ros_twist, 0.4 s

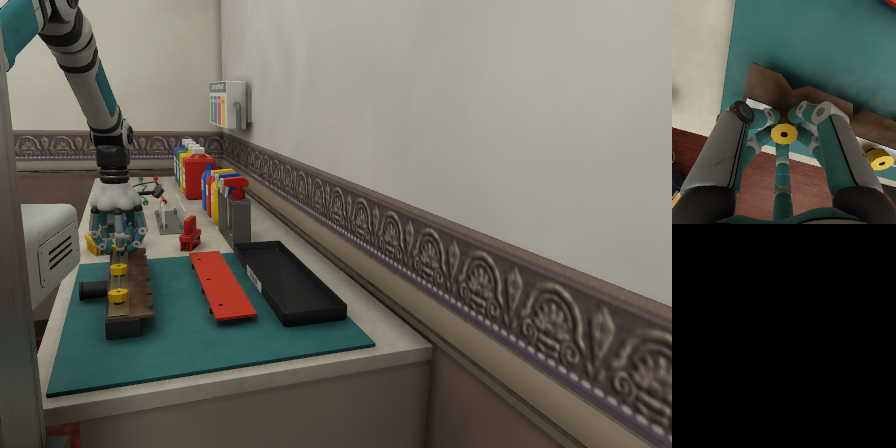R 703 -28 71, 0 0 -100, -94 35 0, 28, tips 0 -22 146, 22 -8 146, 13 18 146, -15 16 146, -21 -6 146. Camera -502 -309 411, 96 -17 -23, -17 -99 3

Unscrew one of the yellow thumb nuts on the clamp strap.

twist: {linear: {x: -0.001, y: 0.000, z: 0.014}, angular: {x: -0.01, y: 0.00, z: -1.92}}
gripper: {position: 0.043}
thumb: {thumb_x: 0.000, thumb_y: -0.019, thumb_z: 0.002}
index: {index_x: 0.018, index_y: -0.005, index_z: 0.002}
middle: {middle_x: 0.013, middle_y: 0.017, middle_z: 0.002}
ring: {ring_x: -0.008, ring_y: 0.016, ring_z: 0.002}
little: {little_x: -0.019, little_y: -0.006, little_z: 0.002}
